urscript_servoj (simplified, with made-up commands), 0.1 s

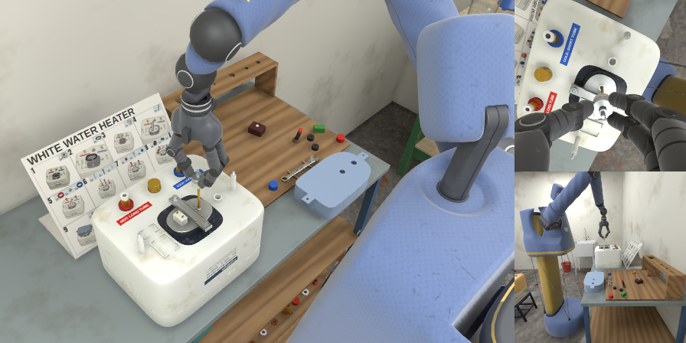R joints 128 16 -108 123 -63 26 -5, 550 63 336, 0 2 -100, -92 -40 -1, 18, tips 0 -20 176, 15 20 177, -15 21 178. Torso joints 704. Base. Camera -84 528 1113, 50 -52 -70, -67 -74 7
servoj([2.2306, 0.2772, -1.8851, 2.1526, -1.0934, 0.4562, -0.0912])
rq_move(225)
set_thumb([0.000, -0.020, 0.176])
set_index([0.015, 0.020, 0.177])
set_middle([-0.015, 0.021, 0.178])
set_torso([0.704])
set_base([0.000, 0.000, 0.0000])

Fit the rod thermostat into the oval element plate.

servoj([2.2067, 0.2673, -1.9068, 2.1603, -1.0768, 0.4168, -0.0831])
rq_move(250)
set_thumb([0.000, -0.004, 0.170])
set_index([0.015, 0.008, 0.173])
set_middle([-0.015, 0.008, 0.174])
set_torso([0.703])
set_base([0.000, 0.000, 0.0002])
